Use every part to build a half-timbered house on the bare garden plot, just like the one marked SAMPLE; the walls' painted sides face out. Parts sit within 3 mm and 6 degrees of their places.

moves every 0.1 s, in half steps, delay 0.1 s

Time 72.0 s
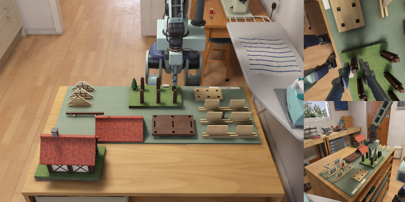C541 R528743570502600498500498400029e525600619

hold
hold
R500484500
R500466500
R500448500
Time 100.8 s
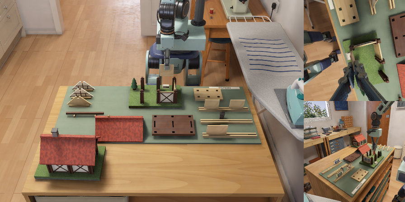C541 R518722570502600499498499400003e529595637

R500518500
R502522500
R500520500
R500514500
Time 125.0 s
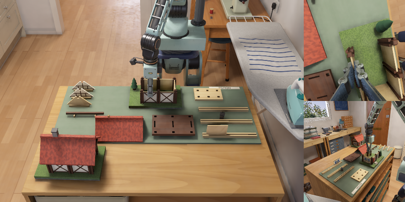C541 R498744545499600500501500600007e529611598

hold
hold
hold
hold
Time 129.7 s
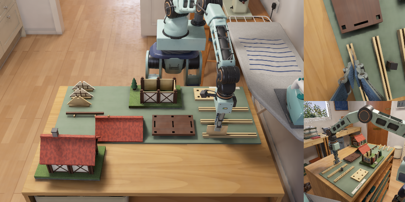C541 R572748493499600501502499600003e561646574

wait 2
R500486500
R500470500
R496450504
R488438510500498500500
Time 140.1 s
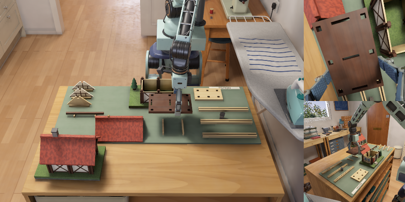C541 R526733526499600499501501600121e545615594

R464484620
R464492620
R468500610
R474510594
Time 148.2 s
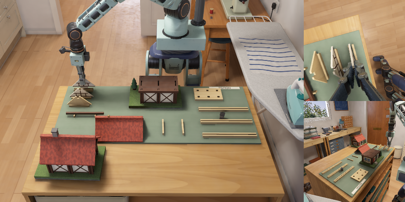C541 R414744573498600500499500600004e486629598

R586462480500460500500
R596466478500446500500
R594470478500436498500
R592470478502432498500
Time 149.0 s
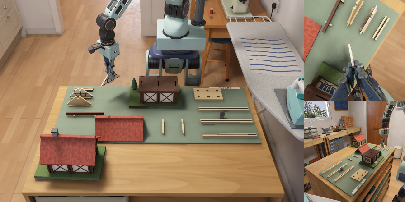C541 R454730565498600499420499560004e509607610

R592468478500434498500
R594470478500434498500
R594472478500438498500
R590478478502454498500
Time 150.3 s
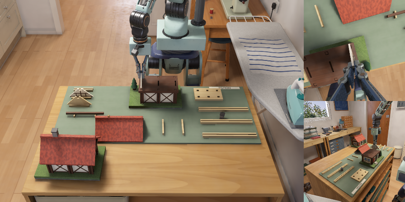C541 R487725557500600498400500501004e521600619

R500512500
R500514500
R500516500
R500516500
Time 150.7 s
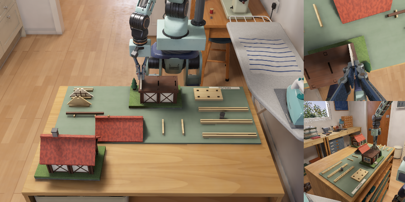C541 R487728557500600498400500501004e520601617

R500510500
hold
hold
R500502500500500500514
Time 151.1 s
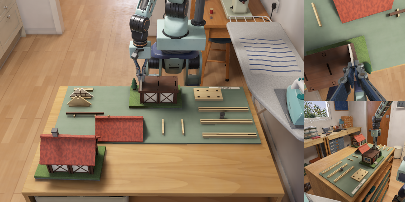C541 R487729557500600498400500501004e520602616

hold
hold
hold
hold
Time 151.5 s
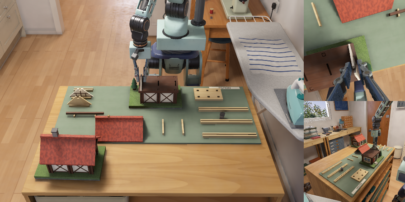C541 R487729557500600498400500501020e520602616

hold
R500484500
R500466500
R498446500
R490438498
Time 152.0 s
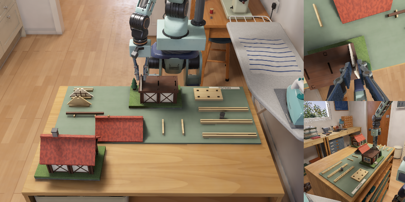C541 R487724557500600498400500501020e521600620

R458446494500502500500
R424462488500506500500
R402494484500522500500
R400520484502542500500
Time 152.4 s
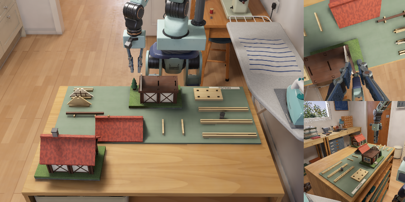C541 R473714555500600498400500509020e517601618

R406532486502556500500
R414534486500564502500
R418534488500568504500
R420532488500568504500
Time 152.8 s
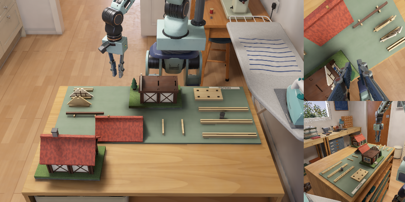C541 R456721552499600499412500547020e508609606

R420532488500568502500
R420532488498566502500
R418532488500566502500
R418532488500566502500
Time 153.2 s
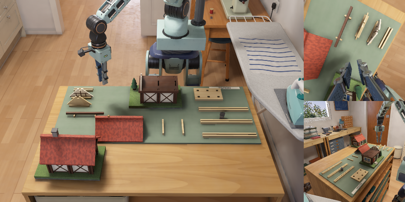C541 R438728549499600500446499584020e499621596

R418534486500566502500
R416534488500564502500
R420536488500550502500
R426536488498532502500
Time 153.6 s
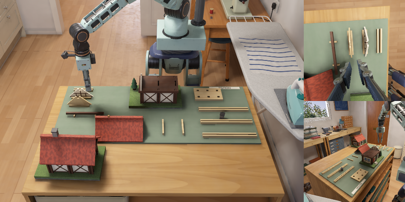C541 R420735546499600502492498600020e488637589

R448532492498514502500
R472524496
R490512498
R498504498
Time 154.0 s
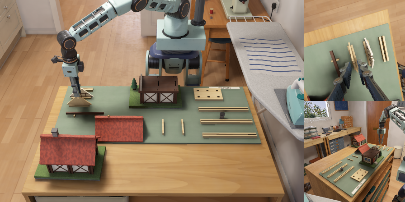C541 R410741544499600502502498600020e482645588

hold
hold
R500510500
R500524500
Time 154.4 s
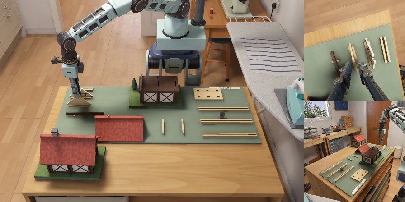C541 R410742544499600502501498600020e482645588

R500538502
R500544502
R500536500
R500524500
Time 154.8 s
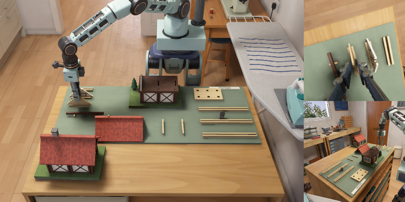C541 R410750544499600502501498600020e481649586

R500512500
hold
hold
hold
hold
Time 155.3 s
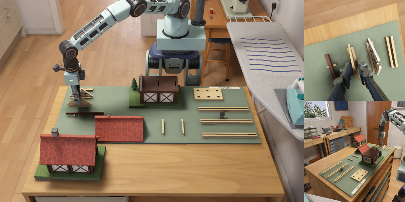C541 R410752544499600502501498600020e481650586

R500500500500500500480
hold
hold
hold
hold
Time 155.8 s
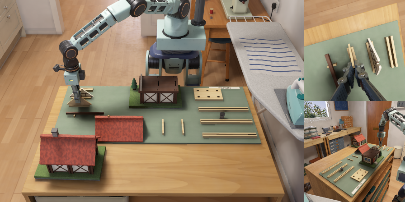C541 R410752544499600502501498600004e481650586

hold
hold
hold
R500486500
R500470500
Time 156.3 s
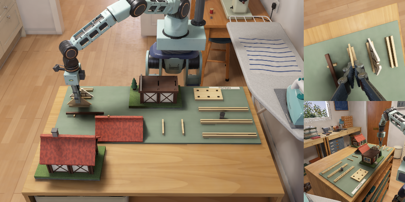C541 R410752544499600502501498600004e481649586

R506454502
R518444502500498500500
R544432504500490500500e544438506
R570426508500480500500e564420510
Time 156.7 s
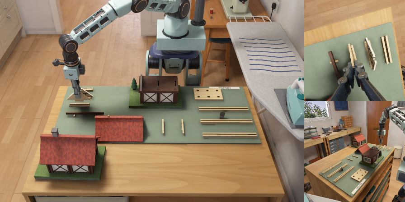C541 R413741545498600501500499600004e486639588

R590436510502464500500
R602446512502450498500
R608458512502444498500
R610460512500442498500
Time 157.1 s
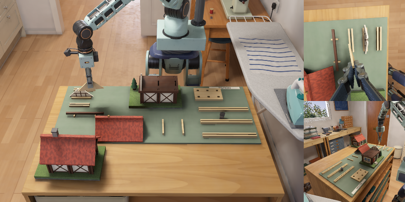C541 R436727548497600500465499594004e502620595

R612462512500440498500
R612462514502440498500
R610464512502440498500
R610464512502440498500
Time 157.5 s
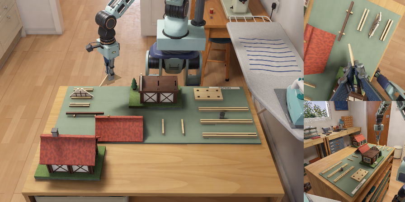C541 R457719551497600499432499573004e515607608

R612462512500440498500
R610462512500442498500
R612466512502442498500
R612476512502444498500
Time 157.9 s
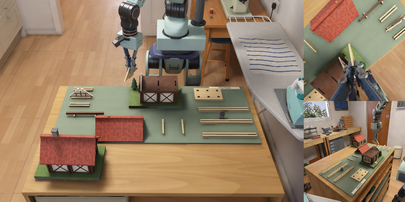C541 R482711554498600498407499536004e525599623

R610500512502452498500
R602528512500464498500
R572554508500478498500
R540568504
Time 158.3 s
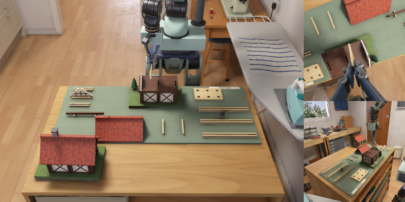C541 R505714557499600498400499504004e529597628

R518558502500498498500
R506538500
R500518500
hold
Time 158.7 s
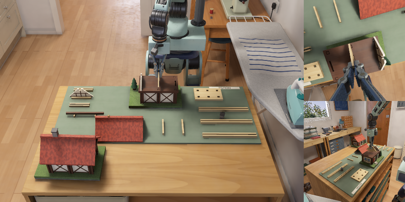C541 R508725557499600498400499501004e529598623

R500500500
hold
hold
R500504500502500498500
R500508500
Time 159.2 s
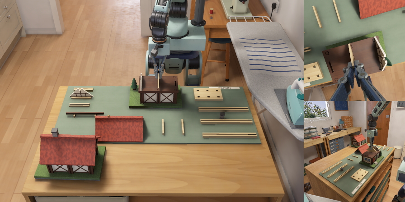C541 R508725557500600498400500502004e528599622

R500512498
R500514500
R500516500
R500516500498500500500
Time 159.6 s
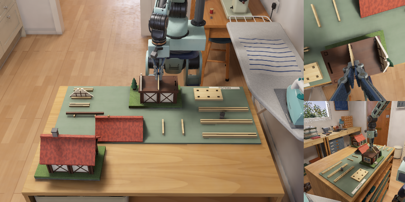C541 R508728557500600499400500502004e528599620

R500510500
hold
hold
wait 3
R500502500500500500514
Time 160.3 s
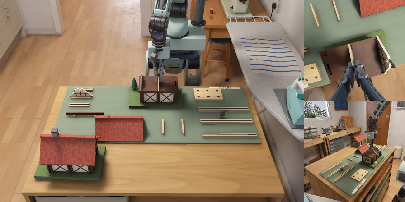C541 R508729557500600498400500502004e528600620

hold
R500500500
hold
hold
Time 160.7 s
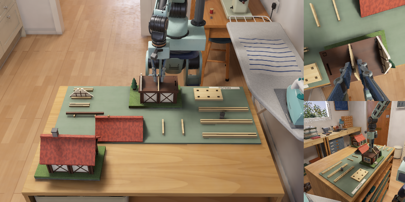C541 R508729557500600498400500502020e528600620

hold
R500484500
R500466500
R498446500
R490436500
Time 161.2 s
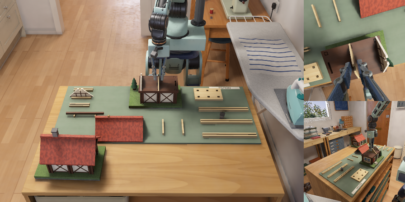C541 R508724557500600498400500502020e529598624

R458442502500492500500
R420458502500482500500
R396488504500468500500
R388516504502452500500
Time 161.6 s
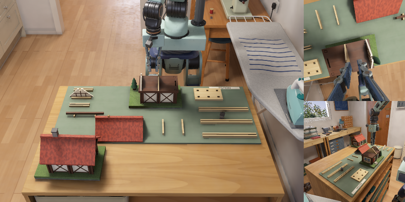C541 R496713557500600497400500492020e526598626

R386530504502442500500
R384536504500436502500
R386536506498434502500
R388536504498434502500
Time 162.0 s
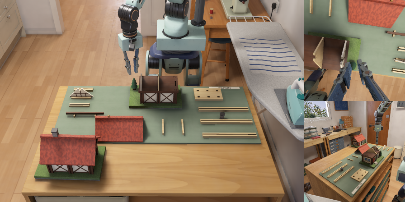C541 R471720558501600499413500450020e513603616

R386536504498432502500
R388536504498434502500
R388536504498434502500
R388536504498436502500
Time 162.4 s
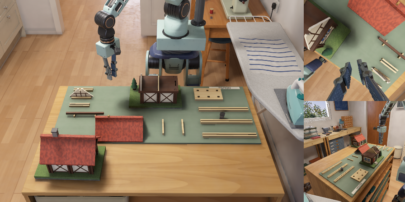C541 R446728559502600499448500414020e496613611

R386536504498438504500
R390536504498444502500
R400534502498458502500
R416532502498474502500
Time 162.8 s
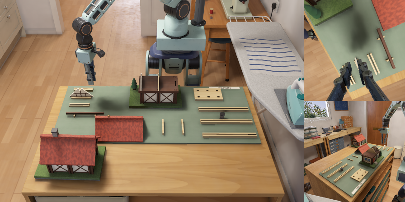C541 R421736559502600499490499401020e478626609

R446526500498488502500
R470522500
R488512500
R498504500500500502500
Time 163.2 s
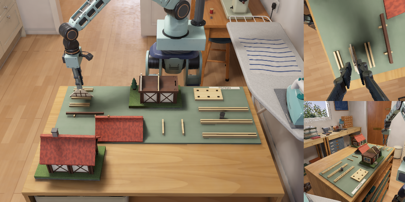C541 R411741560502600498498498400020e472633608

hold
hold
R500512500
R500526498
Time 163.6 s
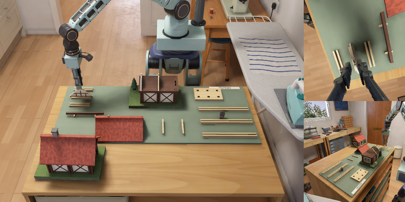C541 R411741559501600498498498400020e473633608

R500538498
R500542500
R500536502
R500524500
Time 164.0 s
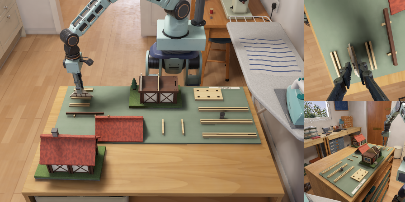C541 R411750559501600498498498400020e470637607

hold
hold
R500500500
hold
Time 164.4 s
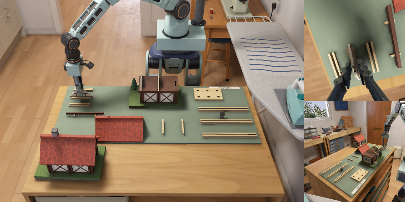C541 R411752559501600498498498400020e470638606

R500500500500500502480
hold
R500500500500500500500
hold
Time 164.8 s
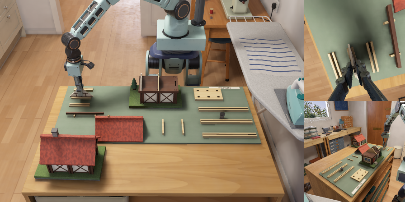C541 R411752559500600498498498400005e471637606

hold
R500500500
hold
hold
R500486500
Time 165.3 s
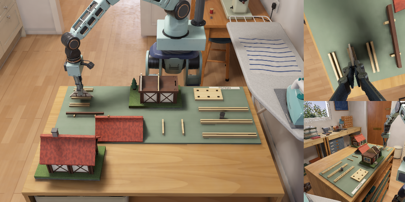C541 R411752559501600498498498400004e470637606

R500468500
R502446500
R506428498
R520408498500504500500e536452508
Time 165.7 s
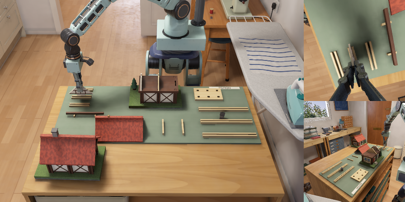C541 R411743559500600498498498400004e473632608

R536392498500512500500
R562396498502524498500
R586414498502534498500
R606442496502544498500
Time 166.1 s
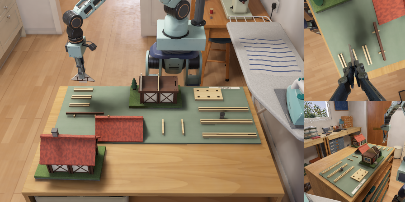C541 R421721559500600498485498401004e487617612

R620462494502552498500
R624478494502554498500
R626486496502554498500
R626490496500552498500
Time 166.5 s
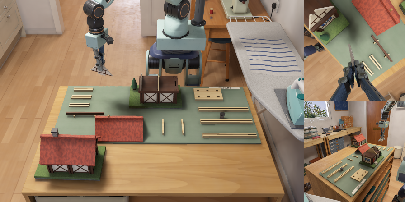C541 R447713558500600498449498414004e506605617

R628492496500552498500
R626490496502554496500
R626490496500554496500
R626490494500554498500
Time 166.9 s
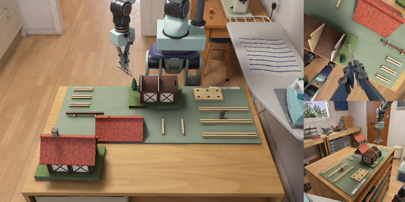C541 R475711558500600498419499441004e520599625

R626490494500554498500
R626490494500554498500
R624494496500552498500
R622508496500544498500
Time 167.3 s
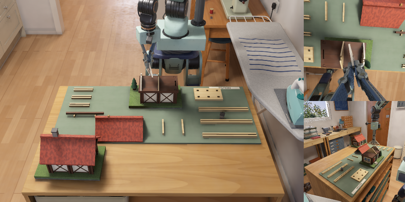C541 R506709558499600497402499482004e529596632

R620524494500536498500
R596550494500524498500
R566566498500512498500
R534560498
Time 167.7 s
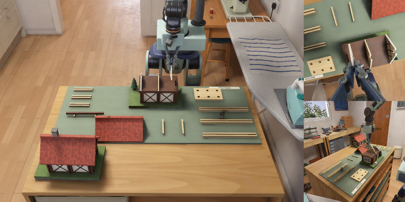C541 R526717557499600498400499500004e532597629

R512540500
R502520500
R498506500
R498500500
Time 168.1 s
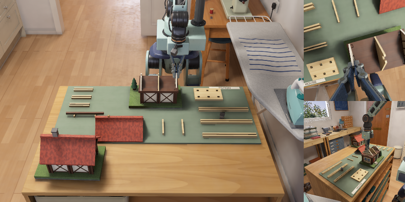C541 R529725557500600497400500501004e532597625

hold
hold
R500504500
R502508500500500502500
R502512500
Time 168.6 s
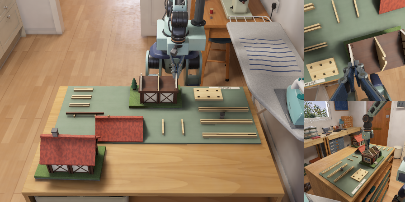C541 R529725557500600497400500501004e532598625

R500514500
R498516500
R498516500500502498500
R500510500
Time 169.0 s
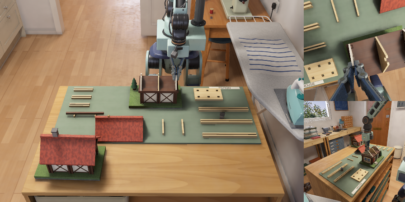C541 R529728557499600498400499501004e532598622

R500504500
hold
hold
R500502500500500500518
hold
